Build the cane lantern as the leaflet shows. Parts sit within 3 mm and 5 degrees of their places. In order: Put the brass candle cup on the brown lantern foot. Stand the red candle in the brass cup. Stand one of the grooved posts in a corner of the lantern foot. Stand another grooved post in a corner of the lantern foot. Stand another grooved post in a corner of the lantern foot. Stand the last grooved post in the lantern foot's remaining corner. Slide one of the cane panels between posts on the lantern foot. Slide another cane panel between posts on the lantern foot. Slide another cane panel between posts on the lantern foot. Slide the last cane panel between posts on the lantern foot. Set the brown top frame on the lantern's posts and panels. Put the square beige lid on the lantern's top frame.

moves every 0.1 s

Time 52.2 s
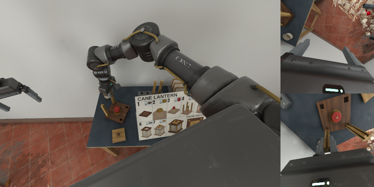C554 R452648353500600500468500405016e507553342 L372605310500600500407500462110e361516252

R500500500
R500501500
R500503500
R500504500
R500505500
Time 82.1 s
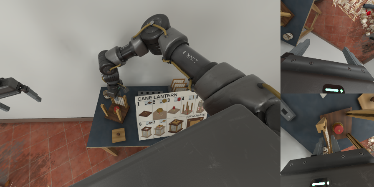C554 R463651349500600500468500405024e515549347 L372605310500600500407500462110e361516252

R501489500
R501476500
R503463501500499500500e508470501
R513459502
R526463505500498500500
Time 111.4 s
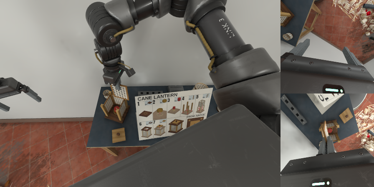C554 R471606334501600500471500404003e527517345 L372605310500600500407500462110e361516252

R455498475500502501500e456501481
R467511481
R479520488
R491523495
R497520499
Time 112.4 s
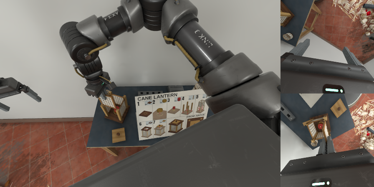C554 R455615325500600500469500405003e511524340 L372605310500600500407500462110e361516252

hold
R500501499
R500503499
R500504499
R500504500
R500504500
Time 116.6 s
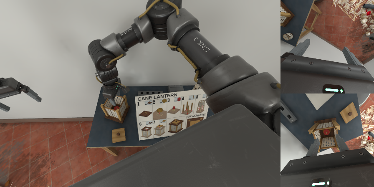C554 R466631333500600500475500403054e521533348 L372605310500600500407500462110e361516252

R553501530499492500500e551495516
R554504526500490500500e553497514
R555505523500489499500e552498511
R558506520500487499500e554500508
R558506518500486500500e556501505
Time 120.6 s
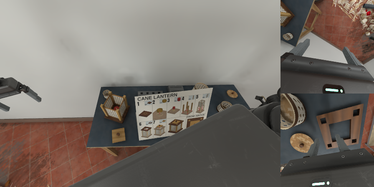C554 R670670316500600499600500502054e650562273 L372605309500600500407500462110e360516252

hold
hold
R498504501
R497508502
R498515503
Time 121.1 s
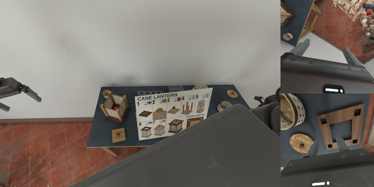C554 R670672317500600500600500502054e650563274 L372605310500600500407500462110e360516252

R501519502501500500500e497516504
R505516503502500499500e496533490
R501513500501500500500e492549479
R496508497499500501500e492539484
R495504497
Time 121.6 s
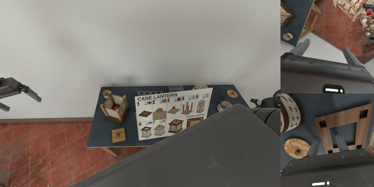C554 R670679317500600501600500502054e647578270 L372605310500600500407500462110e360516252

R499500500
hold
hold
R500500500500500500460
R500500500500500500460
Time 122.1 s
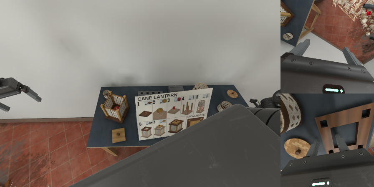C554 R670679317500600500600500502054e647579270 L372605309500600500407500462110e360516252

R500500500500500500460
R500500500500500500463
hold
hold
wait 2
R500497500 L500498500
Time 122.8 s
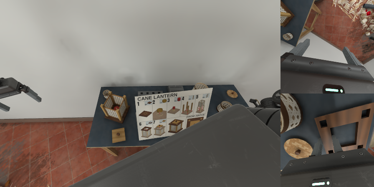C554 R670679317500600500600500502031e647579270 L372605310500600500407500462110e360516252

R500491500e500491499 L500491500e500491500
R500482500e500482499 L500482500e500482500
R500475500e500475499 L500475500e500476500
R500472500e501474498 L500473499e500475500
R500473500e501474498 L499474499e500475499
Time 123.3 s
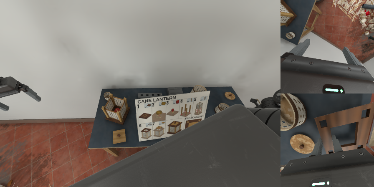C554 R670678317500600500600500502031e647578270 L372603310500600500407500462110e361515252

R500478500e500478499 L499479499e500478500
R500486500e499484501 L500488500e499484502
hold
L500500500
hold
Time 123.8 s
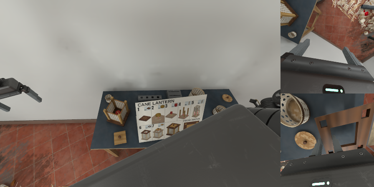C554 R670679317500600500600500502031e647579270 L372605309500600500407500462110e360516252

R500499500
hold
R500498500
R499492501
R495485503500499500500
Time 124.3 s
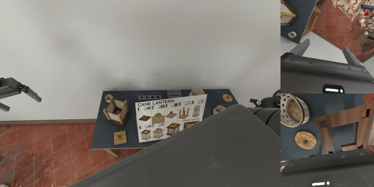C554 R670678317500600500600500502031e647578270 L372605309500600500407500462110e360516252

R486476510500498500500
R475469517500496500500
R466468525500496500500
R460472529500495500500e503477519
R457476532500495500500e502469529
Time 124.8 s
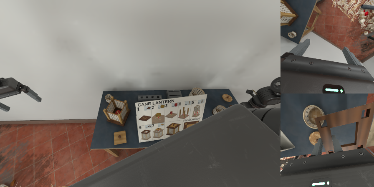C554 R657665327500600500600500507031e649571273 L372605310500600500407500462110e360516252

R455479533500494500500e499468536
R454479533500493500500e496474537
R455479532500493500500e493480538
R454480530500492500500e491486537
R453480530500491501500e489490536
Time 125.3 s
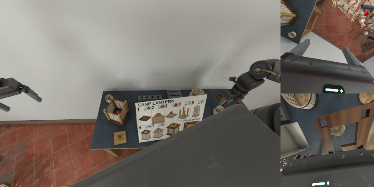C554 R637656341501600500598499517031e647559290 L372605309500600500407500462110e360516252

R451482526500490501500
R449482523500489500500
R446483520500488500500
R445485516500487500500
R444487513500486500500
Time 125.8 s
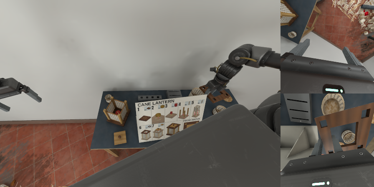C554 R609647354500600500593500538031e639554308 L372605309500600500407500462110e360516252

R443489509500486500500
R442491506500486500500
R442492504500485500500
R442493501500485500500
R441494499500485500500e466491536
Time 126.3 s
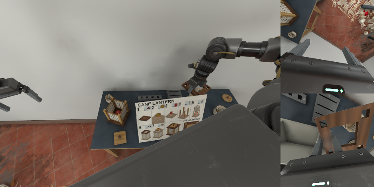C554 R583643357501600500582499558031e626550327 L372605309500600500407500462110e360516252

R442495496500486500500e460488536
R442495495500485500500e456488535
R442496493500486501500e454490532
R442498492500486501500
R442498490500487500500
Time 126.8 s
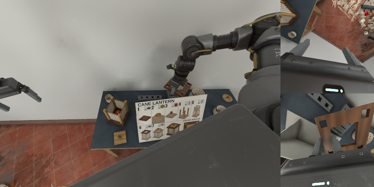C554 R551640354500600500563500578031e604545344 L372605309500600500407500462110e360516252

R442499489500488500500
R442499488500489500500
R442499488500490501500
R444500488500491500500e443498515
R443500488500492500500e439498511
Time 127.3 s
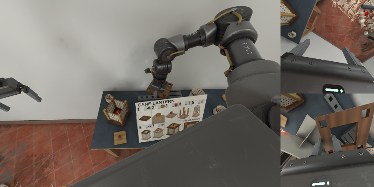C554 R522640349501600500547500588031e576545354 L372605309500600500407500462110e360516252

R443500486500492500500e438498507
R443501485500493500500
R443500486500494501500
R443501485500495501500
R444501484501495500500
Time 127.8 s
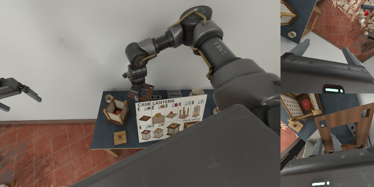C554 R494641342501600499537500593031e546545356 L372605309500600500407500462110e361516252

R444502483501496500500
R446503481500497500500
R447505478500498501500
R449507473e449506481
R454511470
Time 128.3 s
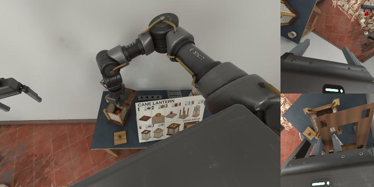C554 R469643333501600500532500595031e519549349 L372605309500600500407500462110e361516252

R464516474
R476520482
R488520491
R497518498
R501511500
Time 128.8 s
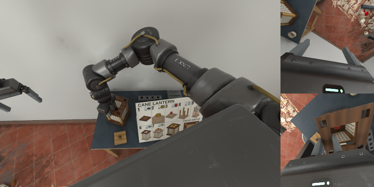C554 R455653324500600500532500595031e506557342 L372606309500600500407500462110e361516252

hold
hold
hold
hold
hold
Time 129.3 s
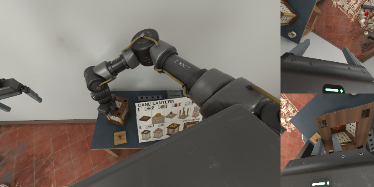C554 R455654324500600500532500595031e506558342 L372606310500600500407500462110e361516252

R500500502
R500501503
R500503502
R500505500
R500506500
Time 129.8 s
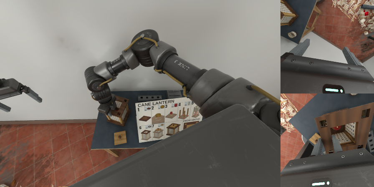C554 R455655325500600500532500595031e506558342 L372606309500600500407500462110e360516252

R500506500
R500505500
R500505500
R500505500
R500506499
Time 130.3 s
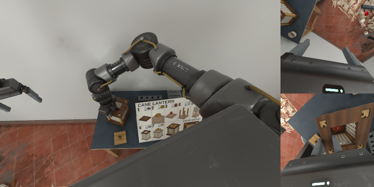C554 R455658325500600500532500595031e506561341 L372606309500600500407500462110e360516252

hold
hold
hold
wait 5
R501500500500500500515
hold
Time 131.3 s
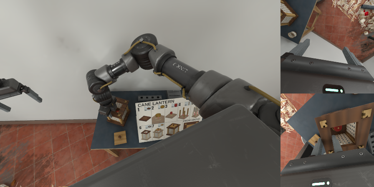C554 R455659325500600500532500595031e506561341 L372606309500600500407500462110e360516252

hold
R500500500
R500498500
R500492500
R501485497
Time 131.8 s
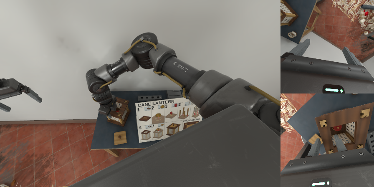C554 R455657325500600500532500595046e506561341 L372606309500600500407500462110e360516252

R504481489
R508479478
R513481464
R516487456e491487496
R516498457e487489492
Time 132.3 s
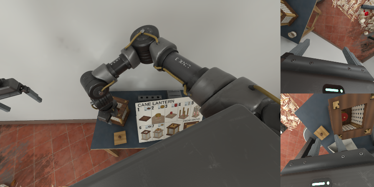C554 R460649312500600500532500595046e505555341 L372606309500600500407500462110e360516252

R514511463
R510528470
R508543477
R506551485500501500500e497547491
R504553491e501548491
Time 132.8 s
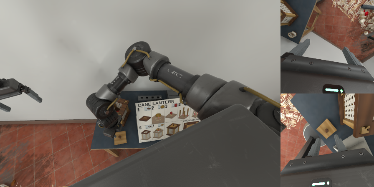C554 R465667297500600500533500594046e501566337 L372606309500600500407500462110e360516252

R503551495
R502546497
R501534499
R500520500
R500508500
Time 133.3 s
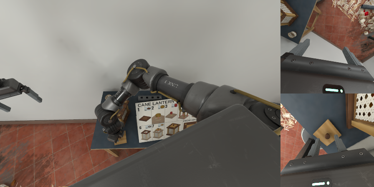C554 R465684297500600500533499594046e502582333 L372606309500600500407500462110e360516252

R500502500
R500500500
hold
R500500500500500500494
R500502500
R500505500
R501511500
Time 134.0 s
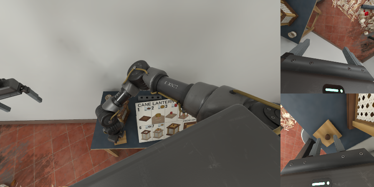C554 R465686296500600500533500594040e502583332 L372606309500600500407500462110e360516252

R501516501
R501516500e507518497
R500512501e508516498
R500507500e507512499
hold
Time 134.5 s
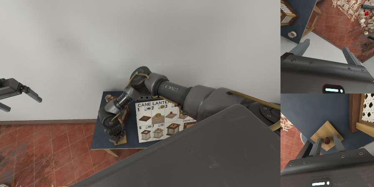C554 R465692297500600500533500594040e504590331 L372606309500600500407500462110e360516252

hold
R500500500500500500500
hold
R501500500500500500460
hold
hold
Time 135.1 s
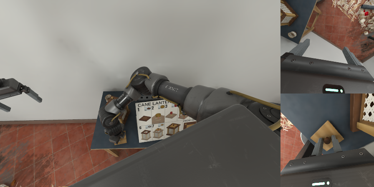C554 R466692297500600500533500594029e504590331 L372606309500600500407500462110e360516252

hold
hold
hold
R500498500
R500491500
R500481500500501500500
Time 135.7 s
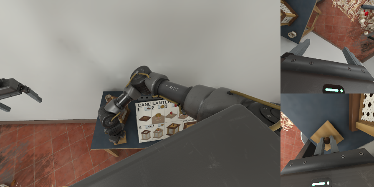C554 R466690297500600500533500594018e504590331 L372606309500600500407500462110e360516252

R500467501500502500500
R499455501500504500500
R498447503500506500500
R496444504500509500500e493452511
R494443507500511499500e491444509
